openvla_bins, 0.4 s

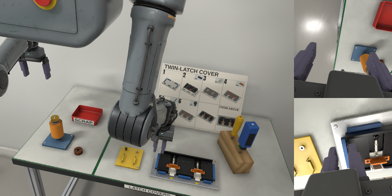R 51 212 1035, -8 83 56, 98 17 -11, 22. L -486 -105 1096, -2 83 55, 98 13 -15, 94. Base. Camera 1614, 8 -82 -56

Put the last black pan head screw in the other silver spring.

60 117 136 128 128 128 60 128 128 128 128 128 128 255 128 128 128
